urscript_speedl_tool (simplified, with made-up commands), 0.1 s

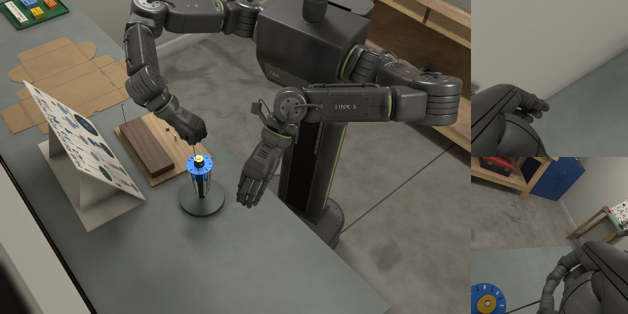R -105 856 787, 0 100 -1, 97 0 -24, 0, tips 15 32 90, 17 42 91, 5 38 53, -8 36 47, -18 35 43. L 45 808 612, 0 100 0, 60 0 80, 81, tips 13 10 103, 18 -89 104, 3 -90 105, -11 -90 102, -24 -88 86. Base. Camera 1155, 0 76 65, 100 0 0

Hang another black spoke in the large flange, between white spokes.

right: speedl(in_tool([-0.001, 0.003, 0.018, 0.00, 0.00, 0.00]), a=5)
right: rq_move(255)
right: set_thumb([0.000, 0.000, 0.000])
right: set_index([0.000, 0.000, 0.000])
right: set_middle([0.000, 0.000, 0.000])
right: set_ring([0.000, 0.000, 0.000])
right: set_little([0.000, 0.000, 0.000])
left: speedl(in_tool([0.000, 0.000, 0.000, 0.00, 0.00, 0.00]), a=5)
left: rq_move(0)
left: set_thumb([0.000, 0.000, 0.000])
left: set_index([0.000, 0.000, 0.000])
left: set_middle([0.000, 0.000, 0.000])
left: set_ring([0.000, 0.000, 0.000])
left: set_little([0.000, 0.000, 0.000])
set_base([0.000, 0.000, 0.00])
